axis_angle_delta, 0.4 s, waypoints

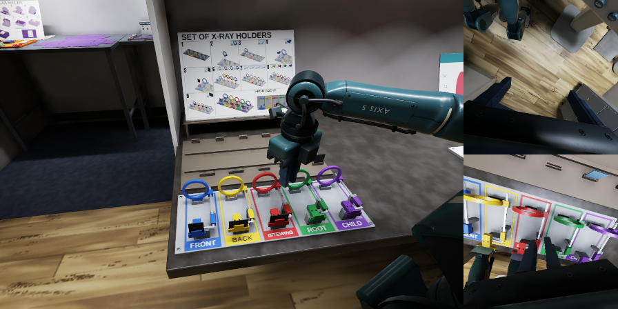R 374 -340 107, 0 0 -100, 12 -99 0, 16. L 285 379 242, 0 0 -100, 0 100 0, 110. Base. Head -29 37. Camera 105 -42 464, 70 -39 -60, -48 -87 0

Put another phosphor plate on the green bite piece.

right position: 3.1 -3.5 0.3; rotation: 0.00 0.00 -1.00 40.5; gripper: 1.9
left position: 0.0 0.0 0.0
base: 0.0 0.0 0.0
head: 0.1 0.0
